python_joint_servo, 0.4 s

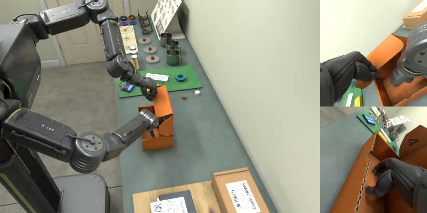R joints 62 22 -91 72 84 -35 -34, 545 -5 15, 10 -2 -99, 25 97 1, 41, tips 12 16 104, 17 71 105, 4 68 105, -11 69 102, -23 71 92. L joints 100 21 -116 106 48 -68 102, 541 25 188, 9 0 -100, -100 -2 -9, 0, tips 11 -36 104, 18 -41 105, 3 -40 105, -10 -42 102, -23 -44 92. Torso joints 831. Base. Camera 493 -759 889, 8 72 -69, 99 -13 -2
right.servo_j([1.088, 0.392, -1.591, 1.254, 1.462, -0.619, -0.591])
right.gripper.move(0.041)
right.move_thumb(0.012, 0.016, 0.104)
right.move_index(0.017, 0.071, 0.105)
right.move_middle(0.004, 0.068, 0.105)
right.move_ring(-0.011, 0.069, 0.102)
right.move_little(-0.023, 0.071, 0.092)
left.servo_j([1.751, 0.365, -2.027, 1.848, 0.832, -1.185, 1.774])
left.gripper.move(0.000)
left.move_thumb(0.011, -0.036, 0.104)
left.move_index(0.018, -0.041, 0.105)
left.move_middle(0.003, -0.040, 0.105)
left.move_ring(-0.010, -0.042, 0.102)
left.move_little(-0.023, -0.044, 0.092)
torso.move(0.831)
base.move(0.000, 0.000, 0.000)

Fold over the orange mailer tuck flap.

right.servo_j([1.068, 0.381, -1.591, 1.214, 1.479, -0.612, -0.632])
right.gripper.move(0.044)
right.move_thumb(0.013, 0.011, 0.105)
right.move_index(0.017, 0.068, 0.105)
right.move_middle(0.004, 0.067, 0.105)
right.move_little(-0.023, 0.070, 0.092)
left.servo_j([1.807, 0.383, -2.016, 1.944, 0.870, -1.236, 1.808])
left.move_thumb(0.012, -0.039, 0.103)
left.move_index(0.019, -0.041, 0.105)
left.move_middle(0.003, -0.041, 0.105)
left.move_little(-0.024, -0.044, 0.092)
